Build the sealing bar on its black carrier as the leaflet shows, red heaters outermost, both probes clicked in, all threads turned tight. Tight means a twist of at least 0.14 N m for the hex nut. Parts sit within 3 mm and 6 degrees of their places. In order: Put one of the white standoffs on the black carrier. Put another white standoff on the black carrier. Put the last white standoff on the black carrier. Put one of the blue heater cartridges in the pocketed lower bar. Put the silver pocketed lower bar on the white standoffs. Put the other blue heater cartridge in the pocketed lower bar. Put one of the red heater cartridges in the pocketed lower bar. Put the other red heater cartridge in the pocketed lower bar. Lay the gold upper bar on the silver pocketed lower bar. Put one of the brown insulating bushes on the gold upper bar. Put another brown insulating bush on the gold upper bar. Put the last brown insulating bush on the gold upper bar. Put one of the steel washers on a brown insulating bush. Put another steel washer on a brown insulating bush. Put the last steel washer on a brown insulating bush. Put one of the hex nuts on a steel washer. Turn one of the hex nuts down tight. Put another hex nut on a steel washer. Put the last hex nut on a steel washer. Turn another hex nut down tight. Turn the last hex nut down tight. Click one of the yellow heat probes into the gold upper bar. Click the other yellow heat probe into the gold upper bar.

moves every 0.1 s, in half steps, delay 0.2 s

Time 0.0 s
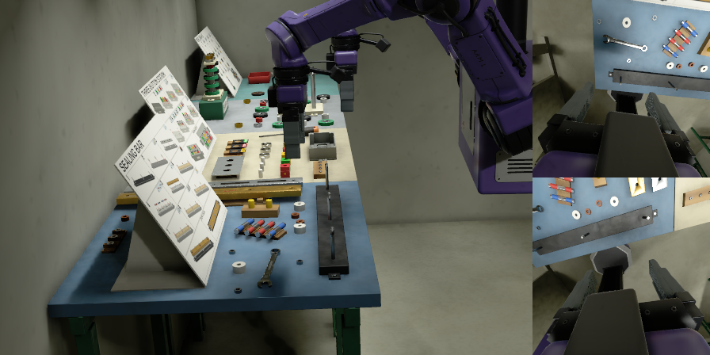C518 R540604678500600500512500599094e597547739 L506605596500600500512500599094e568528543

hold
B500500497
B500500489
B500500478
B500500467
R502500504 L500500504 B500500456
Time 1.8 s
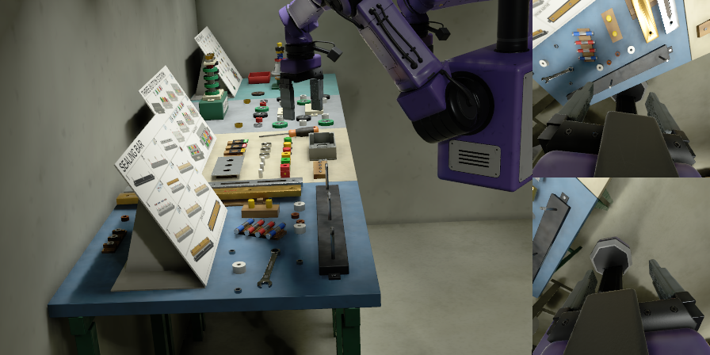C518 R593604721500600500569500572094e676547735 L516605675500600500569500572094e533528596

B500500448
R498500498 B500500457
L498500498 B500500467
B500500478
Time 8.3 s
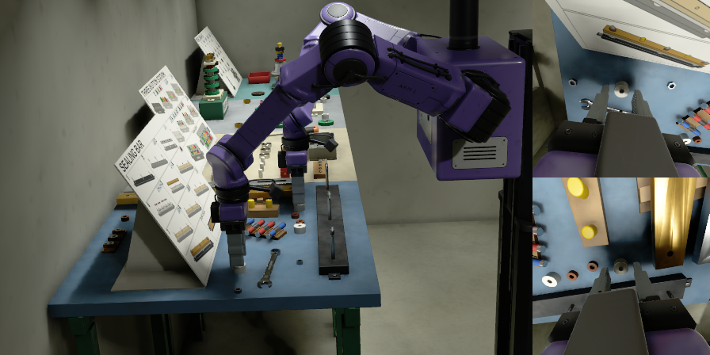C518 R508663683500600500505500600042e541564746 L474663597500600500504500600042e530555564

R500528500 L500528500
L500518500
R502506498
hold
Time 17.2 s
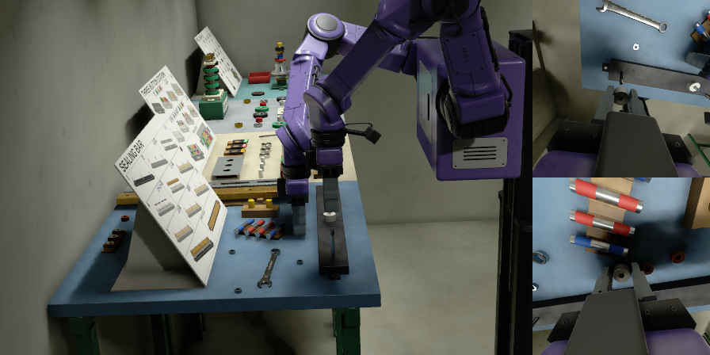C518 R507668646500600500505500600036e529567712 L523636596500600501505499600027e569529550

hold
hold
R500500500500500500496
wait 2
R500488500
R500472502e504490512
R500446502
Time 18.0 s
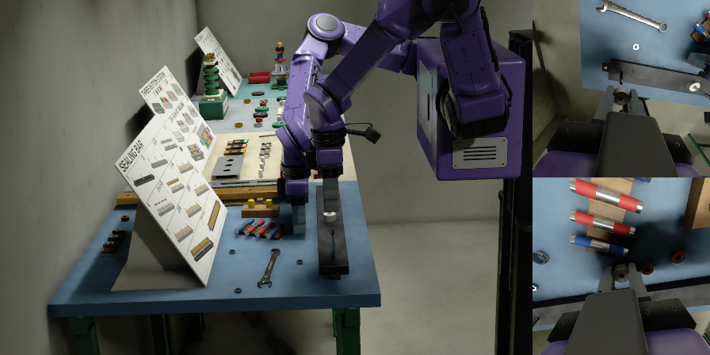C518 R507668646500600500505500600027e529567712 L523636596500600501505499600027e569529550

R502428506
R507422524
R511430546e528458559
R518446576e532468579
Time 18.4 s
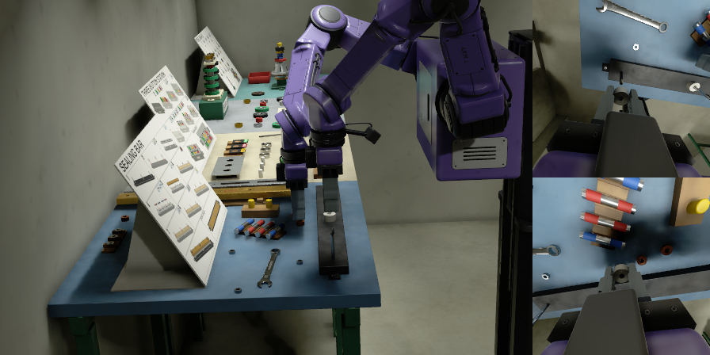C518 R507656648499600500505500600027e532559717 L523636596500600501505499600027e570529550

R523460597e540474595
R529470609e549478601
R533472611e559482601
R539472609e567488598
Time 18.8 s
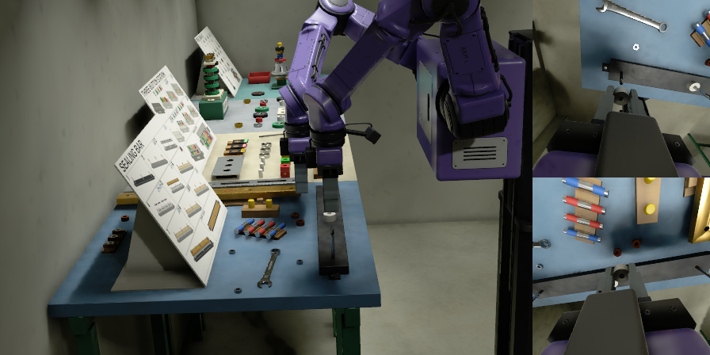C518 R511647664499600499505501600027e540554734 L523636596500600501505499600027e569529550

R543472607e575496598
R545472605e584502596
R545472605e592512592
R545474597e592520582
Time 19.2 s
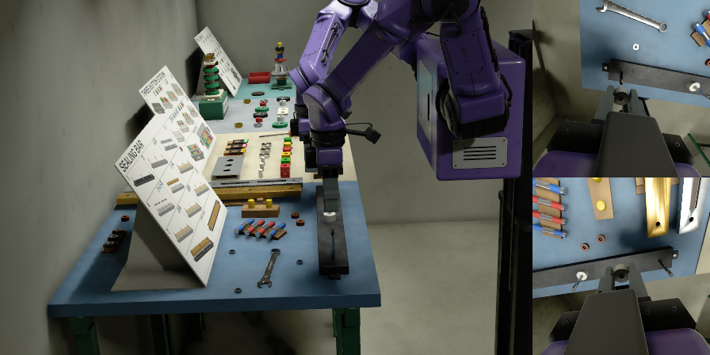C518 R519641685499600499505501600027e554553754 L523636596500600501505499600027e569528550

R542478583e586528572
R532484561
R521490539
R511496520
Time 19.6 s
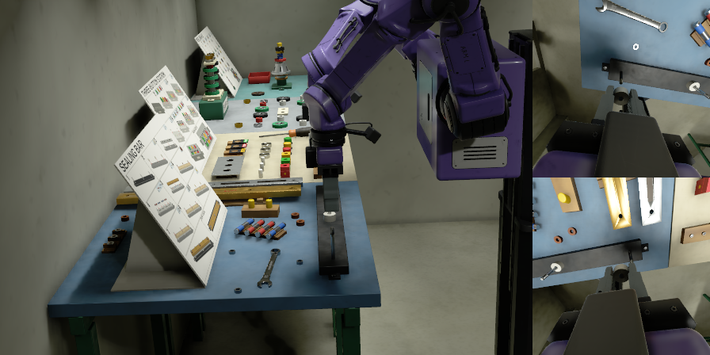C518 R526637700499600499505501600027e568556766 L523636596500600501505499600027e569529550

hold
hold
hold
R500510500 L500510500
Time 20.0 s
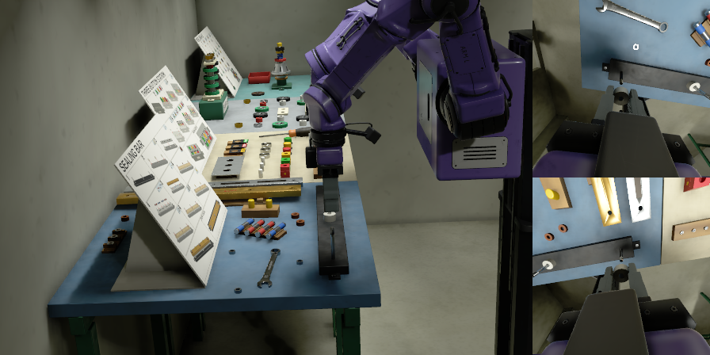C518 R528636703500600500505500600027e573559770 L523636596500600501505499600027e569528550

R500522500 L500522500498500502500
R500538500 L500536500
R500546502 L500544502
R500538500 L500538502e468508511
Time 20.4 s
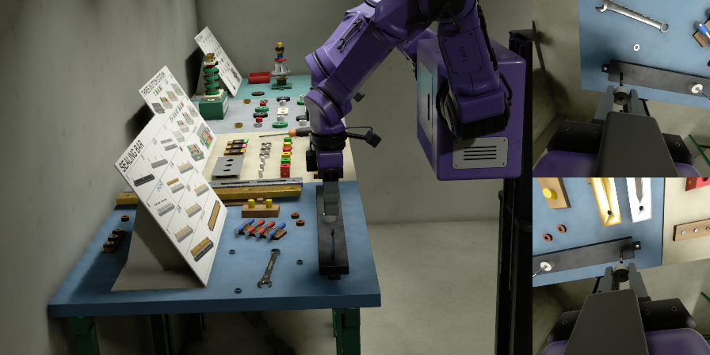C518 R528639703500600500505500600027e572559770 L523639596500600500505500600027e568528551

R500528500500500500500 L500528500
R500522500 L500522498
R500524500 L500526498
R500540500e484518500 L500540500
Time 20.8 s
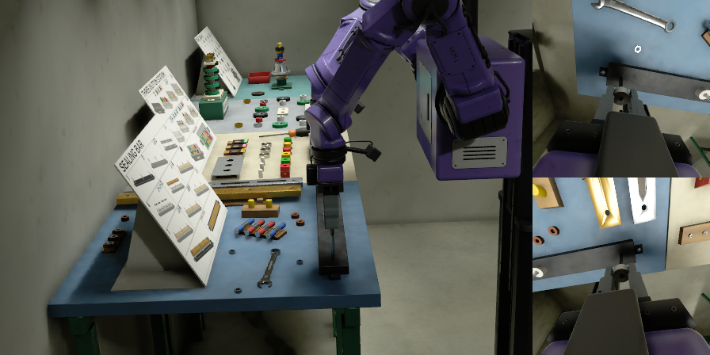C518 R527646703500600500505500600027e570561769 L523646596499600500505500600027e562529554

R500556500e478524499 L500554502
R500564500e474526497 L500564502
R500562500 L500562500
R500550500 L500550500
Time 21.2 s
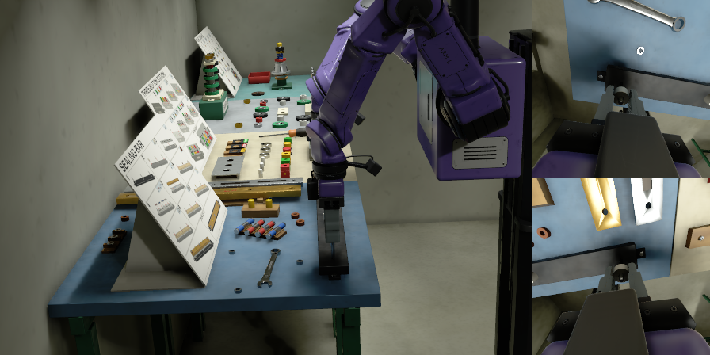C518 R527656703500600501505499600027e565564769 L523656596500600499504501600027e553532559

R500534500 L500532500
R502516500 L502516500
hold
hold
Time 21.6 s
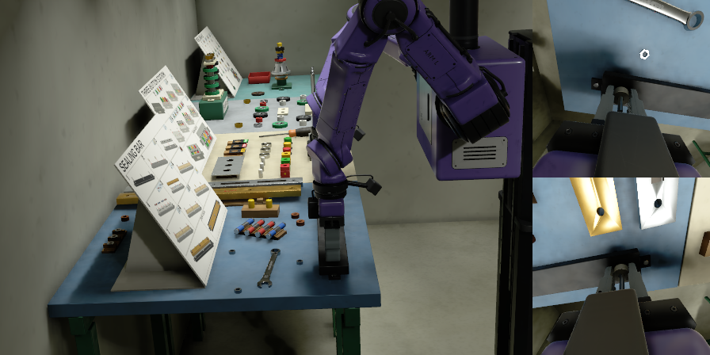C518 R527663703500600500505500600027e562567768 L522663596499600500505500600027e547534564

hold
R500502500500500498515 L500502500500500498515
hold
hold
hold
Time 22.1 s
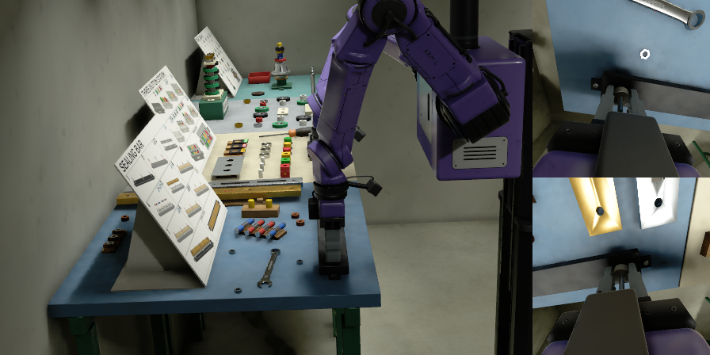C518 R528663703501600500505500600042e561567767 L523664596500600500504500600041e546535565

hold
hold
R500486500 L500486498
R500470500 L500470498
R500444500 L500442500e549480459
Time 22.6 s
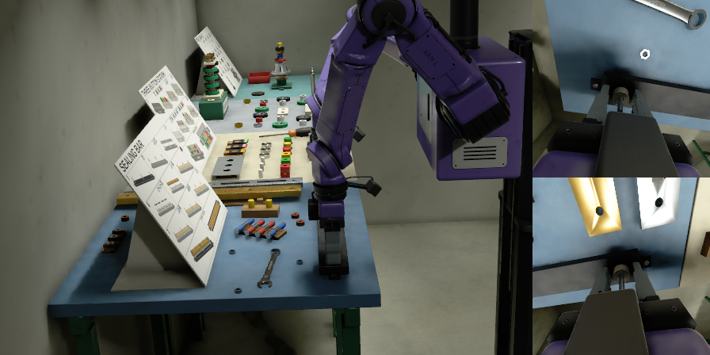C518 R527663703501600500505500600041e562567768 L523663596500600500505500600042e547534564

R500422500500500500513e536480511 L502422502e567478450
R494414502 L498416504e567480454
R480420505 L494426508500500500476e553486471
R452448511500498500500 L488450514500494500500e528490491
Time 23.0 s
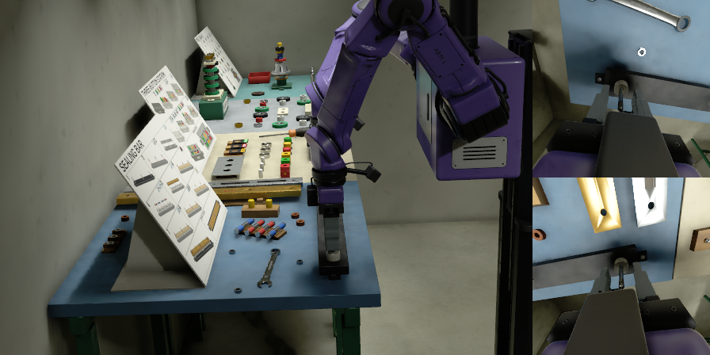C518 R527654703500600500505500600048e566564769 L522654596500600500504500600042e555531558

R424478516 L484474518500486500500e506492510
R403504523 L475490529498476500500e483494532
R391514527 L465498539500468498500e467494547
R385520529500498500500 L459506549500462500500e458498561
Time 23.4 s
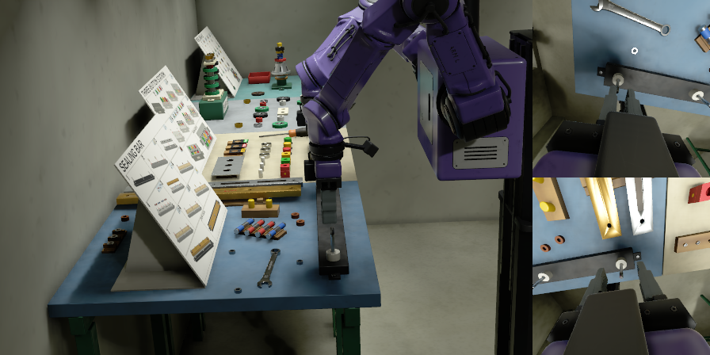C518 R520643705500600500504500600054e567561768 L521643598499600500501500600018e562529555

R383520527 L455510555500460500500
R385520527 L455512557500458500500
R385518527e441524460 L456512559502458500500
R385520527500498502500e441532458 L460512559502458502500
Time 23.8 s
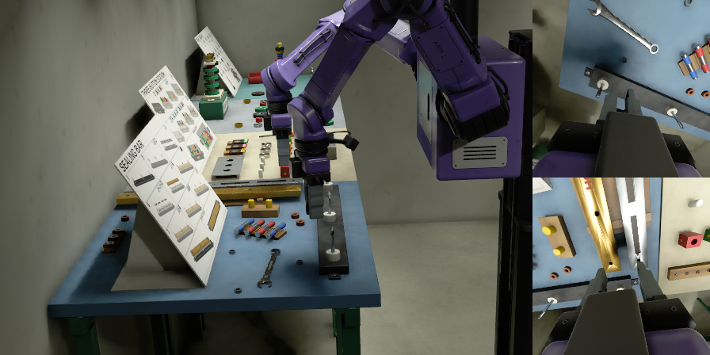C518 R498646710502600500503500600054e557562762 L514644607500600499477501597018e554528566

R383520527e441538452 L460510561502458502500
R383520527e439544444 L464510563500458502500
R385520527 L466512565500458500500
R395526525502498504500 L468512565500458500500
